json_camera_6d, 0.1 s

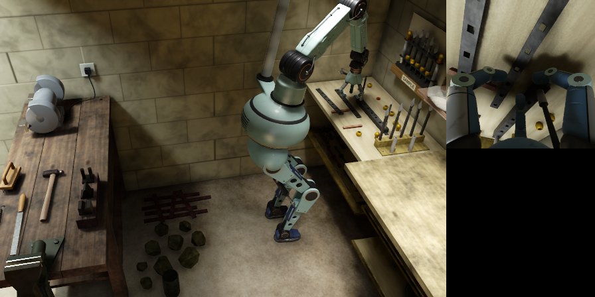R 714 -297 2339, 0 78 62, 98 -12 15, 45, tips 0 -32 136, 26 14 132, -25 14 132. Base. Camera 1963, 0 -79 -62
{"arm": {"position": [0.714, -0.297, 2.339], "rotation": [-0.193, -0.608, 0.770, 0.981, -0.118, 0.153], "gripper": 0.045, "thumb": [0.000, -0.032, 0.136], "index": [0.026, 0.014, 0.132], "middle": [-0.025, 0.014, 0.132]}, "base": [0.000, 0.000, 0.000]}

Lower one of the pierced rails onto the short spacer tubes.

{"arm": {"position": [0.714, -0.295, 2.341], "rotation": [-0.194, -0.608, 0.770, 0.981, -0.119, 0.153], "gripper": 0.050, "thumb": [0.000, -0.033, 0.134], "index": [0.028, 0.017, 0.133], "middle": [-0.029, 0.016, 0.133]}, "base": [0.000, 0.000, 0.000]}
